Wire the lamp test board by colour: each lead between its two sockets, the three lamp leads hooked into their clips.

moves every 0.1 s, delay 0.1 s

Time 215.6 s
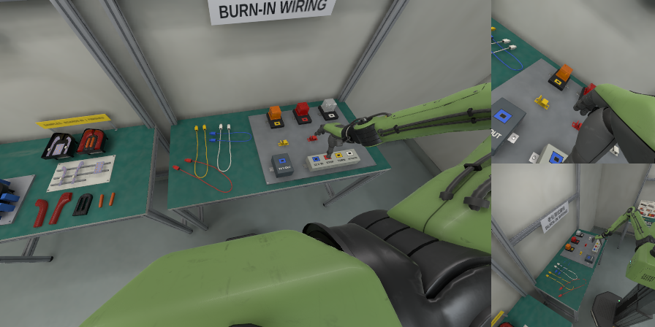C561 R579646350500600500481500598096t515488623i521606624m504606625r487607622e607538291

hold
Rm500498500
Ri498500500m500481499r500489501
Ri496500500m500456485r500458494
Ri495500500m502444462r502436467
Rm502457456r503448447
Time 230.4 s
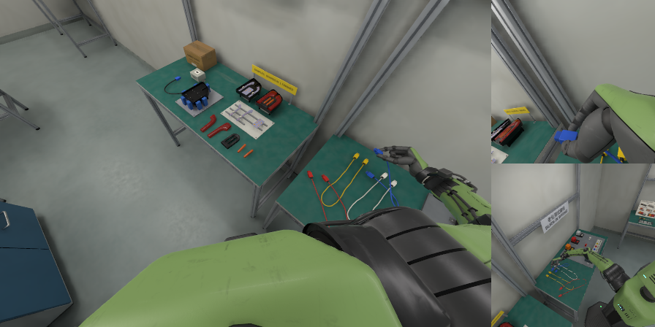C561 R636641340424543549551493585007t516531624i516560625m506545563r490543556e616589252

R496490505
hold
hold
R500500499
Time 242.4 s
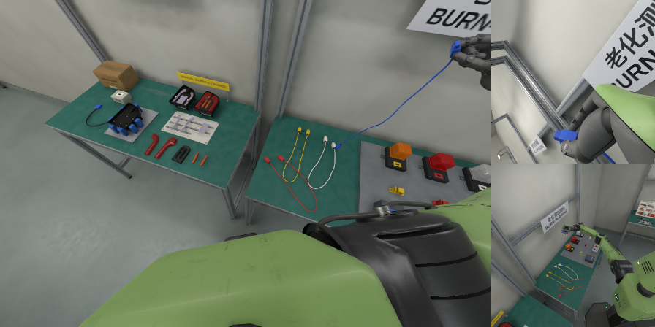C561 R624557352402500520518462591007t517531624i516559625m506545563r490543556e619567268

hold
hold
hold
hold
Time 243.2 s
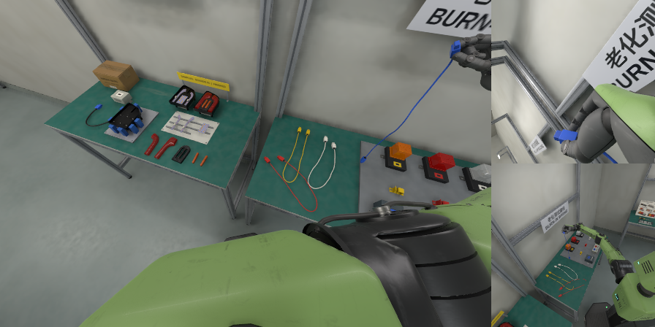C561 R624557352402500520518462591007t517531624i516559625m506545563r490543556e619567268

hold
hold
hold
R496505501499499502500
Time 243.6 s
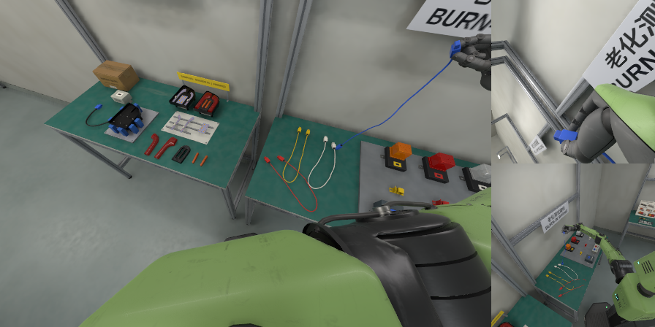C561 R624557352402500520518462591007t517531624i516559625m506545563r490543556e619567268

R493510502499497504500
R490514502498497506500
R490515503498496506500
R489516503498496507500
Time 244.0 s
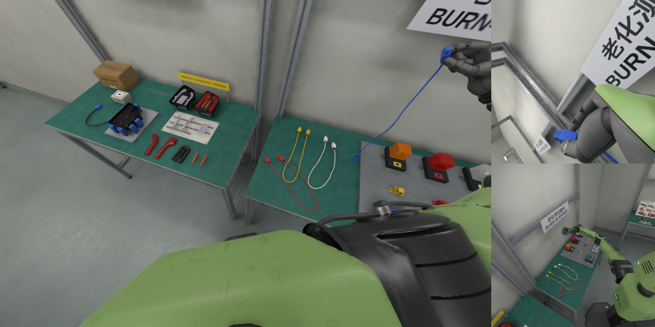C561 R620561353401493516517465592007t517531624i516559625m506545563r490543556e618572268

R487518502497496508500
R486516501497494508500
R484514499497493508500
R478510496499490506500
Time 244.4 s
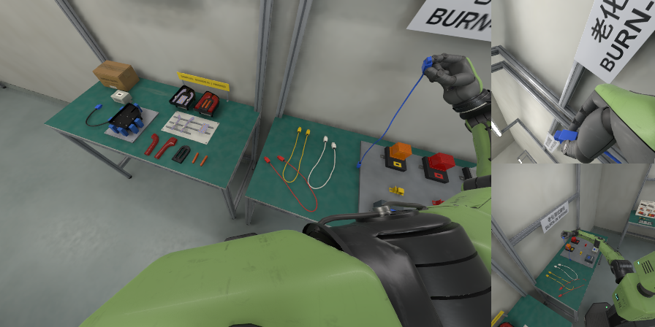C561 R615568353402483509514471595007t517531624i516559625m506545563r490543556e616579269

R476507492499488503500
R490512485496490500500
R509519477492494498500
R522524473490497497500
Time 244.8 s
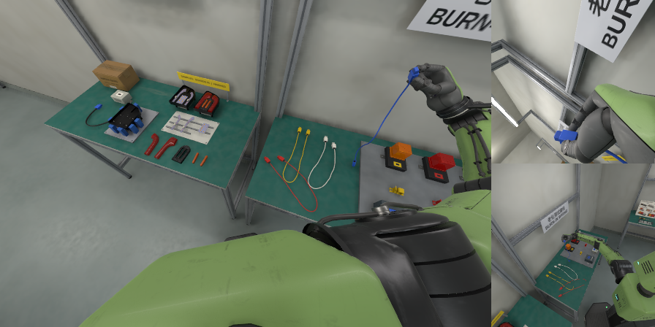C561 R611573347402481497502477597007t517531624i516559625m506545563r490543556e616580268

R525523472489499497500
R522522473489499497500t500509498i502490497
R516520474490498498500t500511497i502488496
R507518477493496498500t500513496i502487495
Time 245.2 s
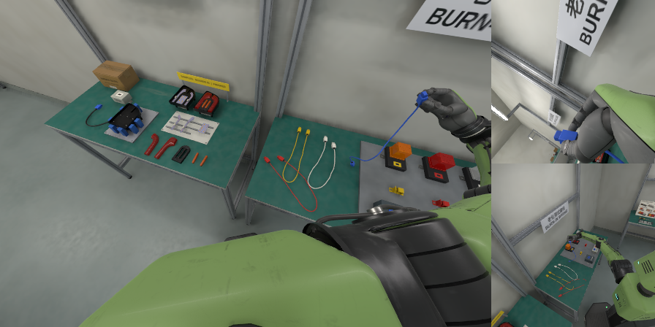C561 R620582337401484498499492600006t516531624i516559625m506545563r490543556e617578265

R500516480495495499500t501511497i502489496
R495513485497495499500t501507499i501493498
R493511489498495500500t501507498
R494506494501497498500
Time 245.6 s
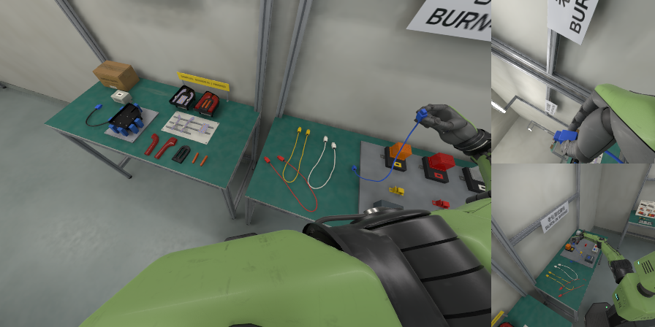C561 R620588330401485493494497600007t516530624i516559625m506545563r490543556e617579263

R497501498503499497500
R499497499505500495500
R499498499505500495500
R499498499505500495500
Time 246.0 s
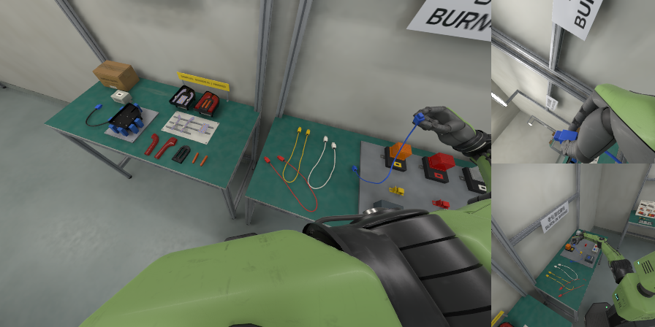C561 R619589329401491491492492599007t516531624i516559625m506545563r490543556e618578262

R499498500505500495500
R499498500505500495500
R499498499505500495500
R499498499505500495500
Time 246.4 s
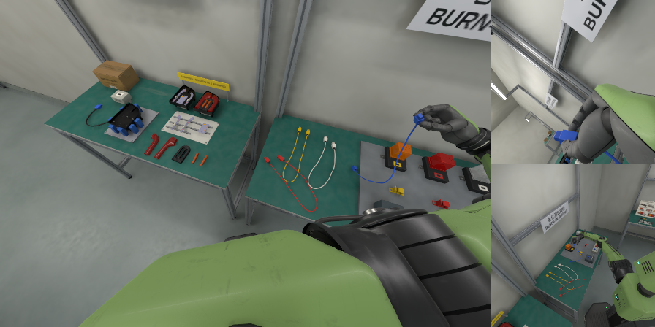C561 R618588329400498491491486599007t516531624i516559625m506545563r490543556e618577262

R499498499505500495500
R499498499506500495500
R499498499506500495500
R499498499506500495500
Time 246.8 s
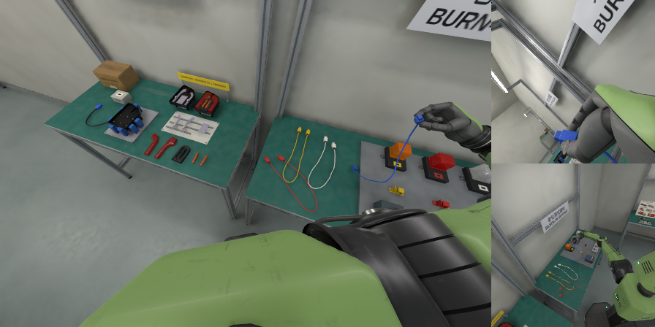C561 R618588328401506490489478597007t516531624i516559625m506545563r490543556e619575262

R499498499506499495500
R498498499506499495500
R499499500506500494500
R499499500506500494500
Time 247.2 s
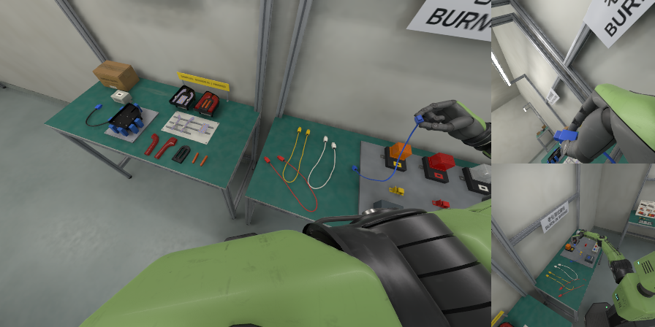C561 R618588328401514491487471595007t517531624i516559625m506545563r490543556e619573262

R499499499506499495500
R499498499506499495500
R499498500506499494500
R499498500507499494500
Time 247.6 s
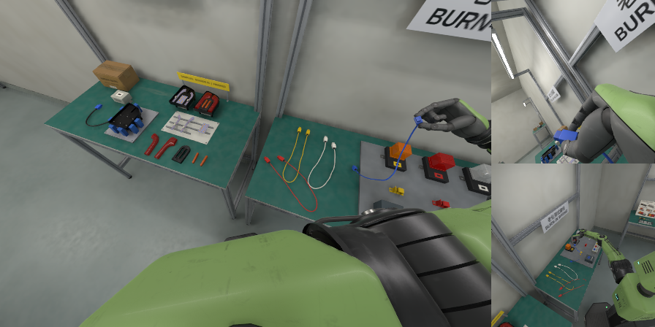C561 R618587328403523491483464592007t517531624i516559625m506545563r490543556e620571263

R499499499507499495500
R499500499507499495500
R499499500507499494500
R499499500507499494500
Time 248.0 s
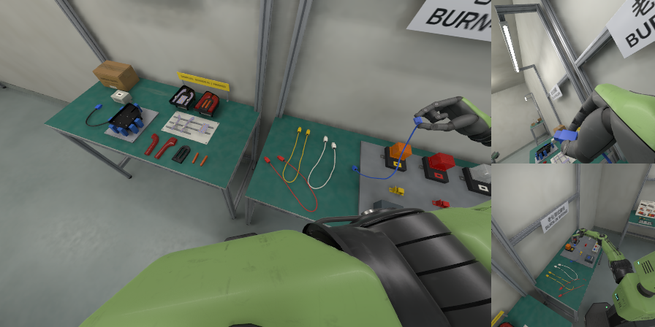C561 R618588328405531493479457588007t517531624i516559625m506545563r490543556e620570263

R499499500507499495500
R499499499507499495500
R500499499507499495500
R500499500507499494500
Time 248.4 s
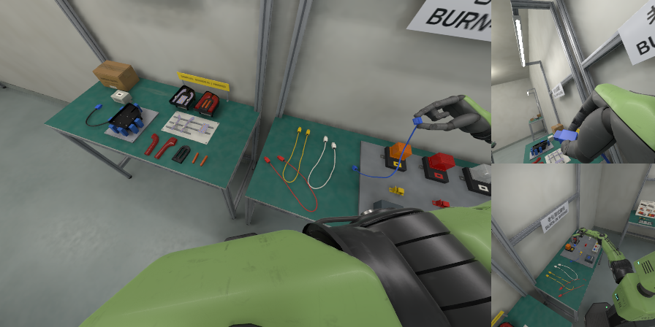C561 R618588328408539495474450583007t517531624i516559625m506545563r490543556e620568263

R499500500507499494500
R499499500507499495500
R499499500507499495500
R500499500507499494500
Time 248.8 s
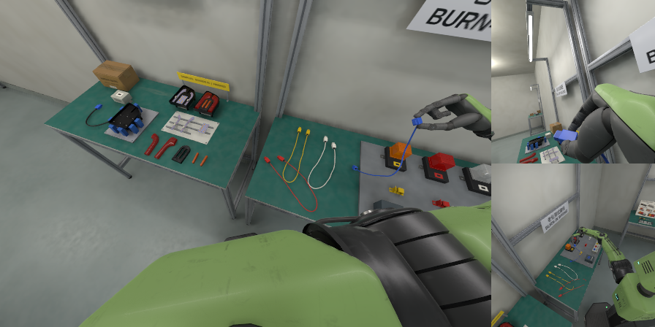C561 R618588328411546498469444577007t517531624i516559625m506545563r490543556e620567263

R500500499508498494500
R499500499508498495500
R499499500508498495500
R499499501508498495500
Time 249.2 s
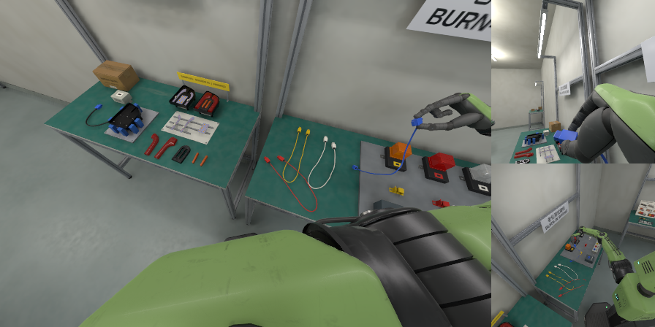C561 R618588328415552501464439571007t517531624i516559625m506545563r490543556e620565263

R500500500508498494500
R500500500508498494500
R500500500508498495500
R499500500508498495500
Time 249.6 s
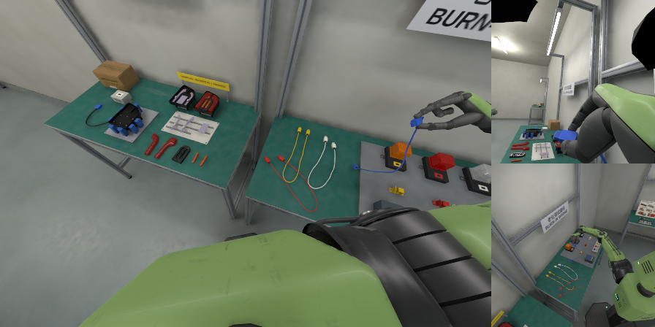C561 R618588328419559506456434561007t517531624i516559625m506545563r490543556e621563264

R500500500509498495500
R500500501509498494500
R500500501509498494500
R500500500509497494500
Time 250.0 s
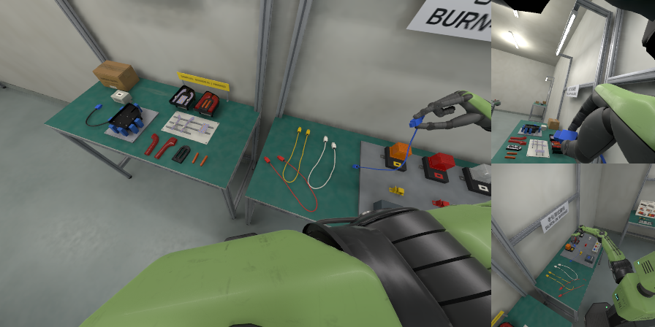C561 R618589329424564511449431551007t517531624i516559625m506545563r490543556e621562264

R500500500510497495500
R500500500510497495500
R500500501510497494500
R500500501510497494500
